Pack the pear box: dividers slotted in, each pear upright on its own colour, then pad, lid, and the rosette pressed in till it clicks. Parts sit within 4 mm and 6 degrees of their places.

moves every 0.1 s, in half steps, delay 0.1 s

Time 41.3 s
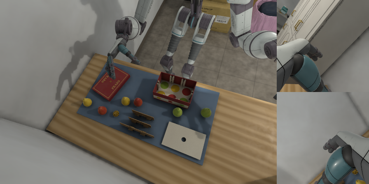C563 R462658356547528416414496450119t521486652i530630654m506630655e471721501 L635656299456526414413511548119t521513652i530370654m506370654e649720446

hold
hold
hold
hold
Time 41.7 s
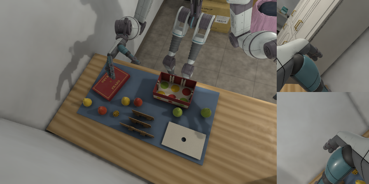C563 R462658356547528416414496450119t521486652i530630654m506630655e470721501 L635656299456526414413511548119t521513652i530370654m506370654e649720446

hold
R499502496501500501500t500503501i500497501m500497500 L499492499506504497500
R500506492503498503500t500506501i500493501m500493500 L494482497513512496500
R500512480504496504500t500510501i500490501m500490500 L480474494523522492500
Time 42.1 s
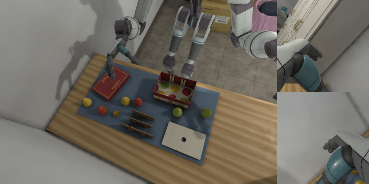C563 R462658355547528417414496449119t521488652i530628654m506629654e470721501 L634655298455528415414511550119t521514652i530370654m506370654e651719445

R500520472507494507500t500511501i500490500m500489500 L460476494531532489500
R501526460508492511500t500511500i500491500m500489500 L449484499534542486500
R498534452511492514500t500511500i500490500m500489500 L448496509533548488500
R497540445515490516500t500510500i500489500m500489500 L450506518530552491500
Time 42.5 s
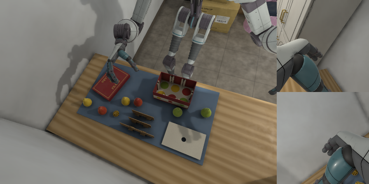C563 R462663349549535421417493445092t522502654i530615655m506615654e466719498 L626652299440548436429504570119t521514652i530370654m506370654e674706433

R498544441518486519500t500510500i500490500m500489500 L453510523526556495500
R500546436518486521500t500511500i500490500m500489500 L459514526520558497500
R498546435519486523500t500510500i500490500m500489500 L461516529514560500500
R500546434521484524500t500509500i500489500m500489500 L464520532507560502500
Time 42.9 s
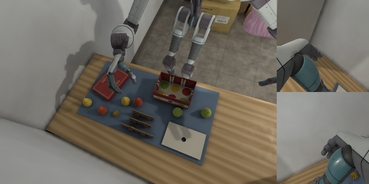C563 R462672338551549429423490438070t522512654i530603655m506603655e456713489 L616654304425558468457494590119t521514652i530370654m506370654e691691428

R498546435521484524500t500509500i500489500m500489500 L468520533501560501500
R501548435519484523500t500509500i500489500m500489500 L471522534496560501500
R501548435519484523500t500509500i500489500m500489500 L473520535491560503500
R501546435519484523500t500510500i500489500m500489500 L474520534487558501500
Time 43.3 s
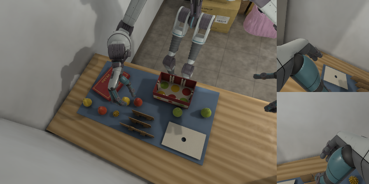C563 R462684324548569445434487426042t521525654i530588655m506587655e447706477 L608659314419559506503493600119t521514652i530370654m506370654e696685427

R501548435521486524500t500511500i500494500m500495500 L475518535483558500500
R502550436521486524500t500510500i500494500m500495500 L475518535480556497500
R502550436519486523500t500508498i500492498m500496499e487460429 L477518536477554497500
R502550436518486521500t500500499i500497500m500499500 L477518536475554494500
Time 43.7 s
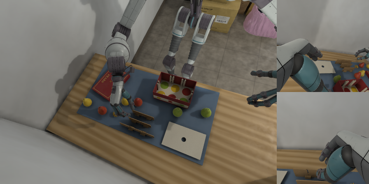C563 R462693313541581459443488419023t522536654i530579655m506580655e443698462 L604662322426561528538503593119t521514652i530370654m506370654e695684423

R502550439517486520500t500501500m500499500 L478516535470552492500
R504548446515488519500t501510498i500495499m500497499 L478514538469550488500
R505544453512490516500t500499501i500501500m500499500 L480514539468548487500
R505536465510492513500t500499500i500501500 L481514541466548485500
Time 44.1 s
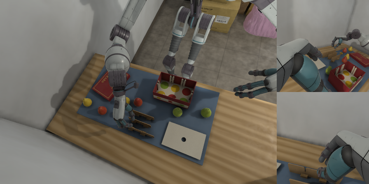C563 R462706300531592475454492411011t522543652i530573654m506576654e443691448 L599666331446574539572517567119t521514652i530370654m506370654e694684416

R503530475508494509500i500504501 L480514542466546485500
R500522486504496507500 L480512542466542483500
R502516493503498506500 L482512539468538481500
L487508532473530484500
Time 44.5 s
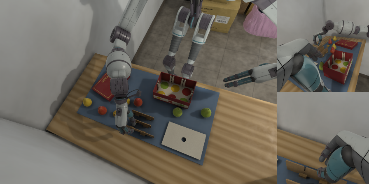C563 R462712295526595482459494409016t522539653i530576655m506577654e445688441 L596669339467589533591520536119t521514652i530370654m506370654e695680410

R501500499500500500500 L491506522483520488500
L497504511
L500502503499502499500
hold
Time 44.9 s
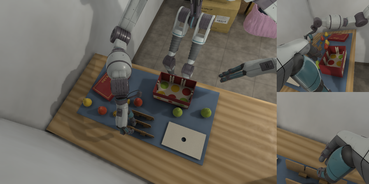C563 R463712295526595482459494409017t522539653i530576655m506577654e445688441 L595671343477594527596517522119t521514652i530370654m506370654e697677407

hold
R504512499
R510528499
R517544497 L500500500
R516550496
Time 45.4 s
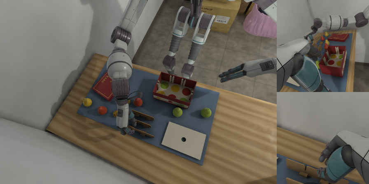C563 R464715295526595482459494409017t522539653i530576655m506577654e446689441 L595671343477594527596517522119t521514652i530370654m506370654e697677407

R513544496
R506528497
R501512499
hold
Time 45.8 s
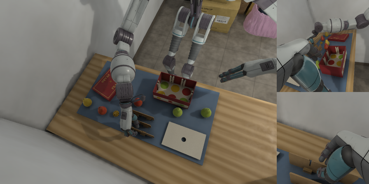C563 R466723294526595482459494409017t522539653i530577655m506577654e449691441 L595671343477594527596517522119t521514652i530370654m506370654e697677407

hold
Ri500497500m500499500
Rt500504501i500494500m500495500
Ri500494500
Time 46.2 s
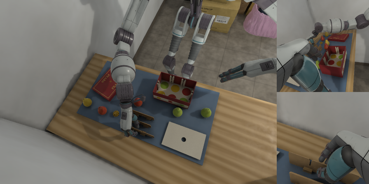C563 R466724294526595482459494409016t522539653i530576655m506576654e449692441 L595671343477594527596517522119t521514652i530370654m506370654e697677407

Ri500494499m500495500
Rt500505500i500494500m500495500
Rt500506500i500494500m500495500
Rt500506500m500495500
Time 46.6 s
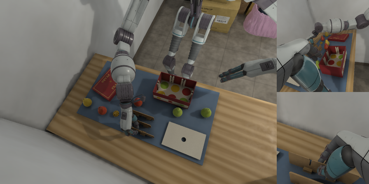C563 R466724294526595482459494409003t522544654i530568655m506569654e449692441 L595671343477594527596517522119t521514652i530370654m506370654e697677407

Rt500502499i500498499m500499500
Rt500508497i500493497m500499499
Rt501516493i500489495m500496497
Rt502522492i499485494m500494497
